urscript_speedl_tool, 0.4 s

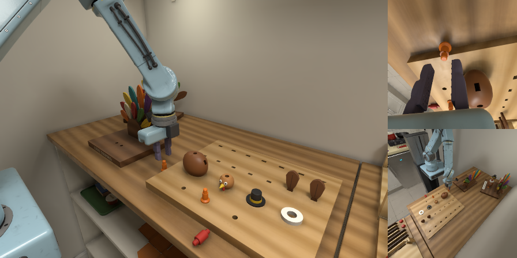R -84 292 544, 1 100 0, 66 0 75, 27. Base. Camera 363, -1 38 93, 100 1 0

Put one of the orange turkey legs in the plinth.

speedl(in_tool([-0.001, -0.001, 0.010, 0.00, 0.00, 0.00]), a=5)
rq_move(159)
set_base([0.000, 0.000, 0.000])
